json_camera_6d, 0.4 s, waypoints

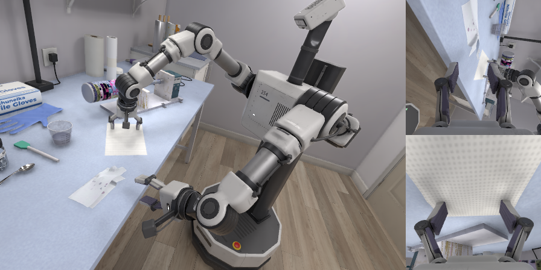R -321 -33 879, -32 61 73, -92 -3 -38, 86. L -150 141 544, -82 -7 56, -11 -95 -28, 50. Camera 485, 23 -84 -49
{"right": {"position": [-0.321, -0.033, 0.879], "rotation": [0.213, 0.793, -0.570, -0.924, -0.026, -0.381], "gripper": 0.086}, "left": {"position": [-0.150, 0.141, 0.544], "rotation": [-0.557, 0.298, -0.776, -0.114, -0.952, -0.283], "gripper": 0.050}}

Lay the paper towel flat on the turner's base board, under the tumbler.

{"right": {"position": [-0.336, -0.040, 0.887], "rotation": [0.294, 0.796, -0.529, -0.888, 0.024, -0.458], "gripper": 0.075}, "left": {"position": [-0.151, 0.141, 0.544], "rotation": [-0.557, 0.298, -0.775, -0.115, -0.952, -0.283], "gripper": 0.050}}
